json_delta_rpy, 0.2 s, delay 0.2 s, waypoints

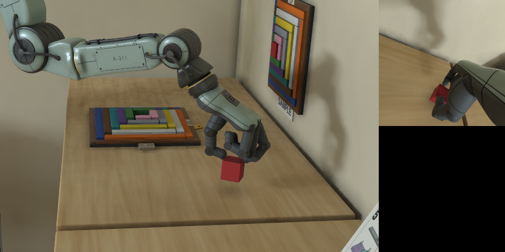R 661 184 55, 0 0 -100, 93 35 0, 19, tips 23 29 129, 23 82 131, 8 53 82, -13 49 73. Base. Camera 1295 -821 542, -57 75 -33, 79 61 5

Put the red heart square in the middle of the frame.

{"arm": {"position": {"x": -38.5, "y": 15.9, "z": 23.2}, "rotation": {"roll": 0.5, "pitch": -0.3, "yaw": -1.1}, "grip": 0.04, "thumb": {"thumb_x": 0.1, "thumb_y": 6.9, "thumb_z": -2.0}, "index": {"index_x": 1.2, "index_y": -6.6, "index_z": -2.0}, "middle": {"middle_x": 0.0, "middle_y": 0.0, "middle_z": -2.7}, "ring": {"ring_x": 0.0, "ring_y": 0.5, "ring_z": -1.9}}, "base": {"forward": 0.4, "left": -0.1, "turn_left": 0.0}}
